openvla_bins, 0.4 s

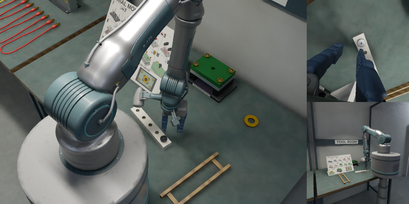R 50 95 1292, -7 62 78, -99 -10 -1, 40. Base. Camera 1156, 0 -62 -79

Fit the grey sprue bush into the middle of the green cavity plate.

113 145 126 131 123 132 115 128 128 128
